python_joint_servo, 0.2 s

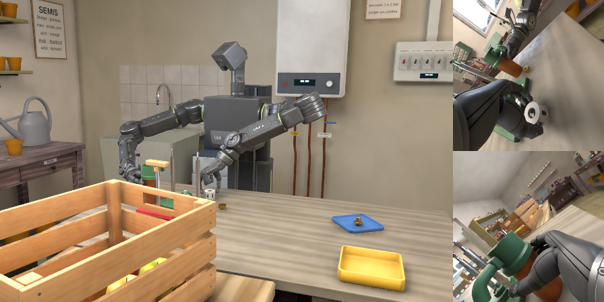R joints 61 55 -86 94 41 18 116, 574 -111 917, 4 100 -7, 100 -4 0, 75, tips 13 -5 104, 17 83 105, 3 83 105, -10 83 102, -23 82 89. L joints 108 41 -126 126 49 -36 48, 449 67 873, 14 7 -99, -55 83 -2, 45, tips 12 -10 105, 20 -67 105, 5 -67 106, -9 -35 48, -18 -34 43. Torso joints 660. Base. Camera 1690 733 1302, -88 -42 -20, -43 90 1
right.servo_j([1.058, 0.955, -1.508, 1.638, 0.723, 0.316, 2.018])
right.gripper.move(0.075)
right.move_thumb(0.013, -0.005, 0.104)
right.move_index(0.017, 0.083, 0.105)
right.move_middle(0.003, 0.083, 0.105)
right.move_ring(-0.010, 0.083, 0.102)
right.move_little(-0.023, 0.082, 0.089)
left.servo_j([1.893, 0.717, -2.198, 2.198, 0.854, -0.628, 0.841])
left.gripper.move(0.045)
left.move_thumb(0.012, -0.010, 0.105)
left.move_index(0.020, -0.067, 0.105)
left.move_middle(0.005, -0.067, 0.106)
left.move_ring(-0.009, -0.035, 0.048)
left.move_little(-0.018, -0.034, 0.043)
torso.move(0.660)
base.move(0.000, 0.000, 0.000)

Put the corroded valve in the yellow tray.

right.move_thumb(0.013, -0.004, 0.104)
right.move_middle(0.003, 0.084, 0.106)
right.move_ring(-0.011, 0.084, 0.102)
right.move_little(-0.023, 0.083, 0.088)
left.servo_j([1.964, 0.703, -2.155, 2.198, 0.950, -0.695, 0.883])
left.gripper.move(0.054)
left.move_thumb(0.013, -0.007, 0.105)
left.move_index(0.020, -0.072, 0.105)
left.move_middle(0.005, -0.072, 0.106)
left.move_ring(-0.009, -0.034, 0.052)
left.move_little(-0.017, -0.032, 0.047)
